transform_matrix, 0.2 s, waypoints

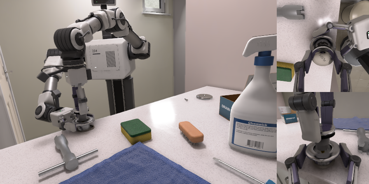R 721 160 25, 31 95 0, 95 -31 -1, 71. L 720 160 78, 0 0 -100, -68 -73 0, 48. Camera 1187 478 262, -94 -23 -26, -22 97 -6
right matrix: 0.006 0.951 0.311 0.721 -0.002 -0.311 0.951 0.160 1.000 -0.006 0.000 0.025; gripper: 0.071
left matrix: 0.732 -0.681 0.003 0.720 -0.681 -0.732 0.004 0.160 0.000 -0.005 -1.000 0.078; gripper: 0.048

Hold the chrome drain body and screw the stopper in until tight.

right matrix: 0.002 0.950 0.311 0.721 -0.006 -0.311 0.950 0.161 1.000 -0.004 0.005 0.025; gripper: 0.061
left matrix: 0.728 -0.686 -0.001 0.721 -0.686 -0.728 0.005 0.160 -0.004 -0.003 -1.000 0.072; gripper: 0.038
